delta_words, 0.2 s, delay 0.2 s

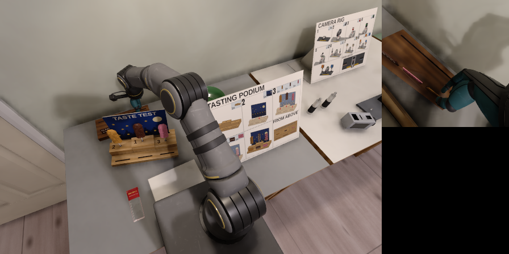R -226 644 517, 12 91 -40, -25 42 87, 5, tips 13 27 103, 13 52 104, 5 37 62. Base. Head -23 55. Camera 722, 0 82 57, 100 0 0

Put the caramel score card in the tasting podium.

R down 7 away 1 ccw 1t500500501i500498501m500501500 B500500500 E501499
